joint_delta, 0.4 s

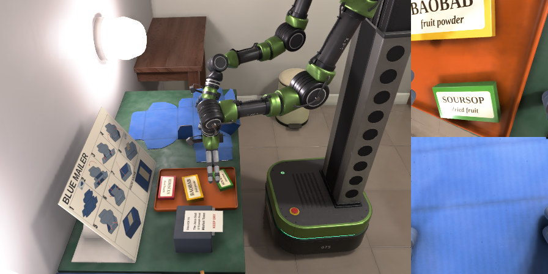R joints -19 10 79 34 -60 92, 586 -11 19, 38 -4 -92, -1 -100 3, 126, tips 0 -75 146, 12 74 147, -12 74 147. L joints 14 17 78 20 -99 78, 555 347 40, 0 34 -94, 0 -94 -34, 126, tips 0 75 145, 12 -74 147, -12 -74 147. Torso joints 651. Base. Camera 591 1269 953, -1 -77 -64, -100 6 -5

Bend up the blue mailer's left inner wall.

R501501478511511486490t500509504i500500500m500470507 L485497514501494515499t500500500 T499 B500500500
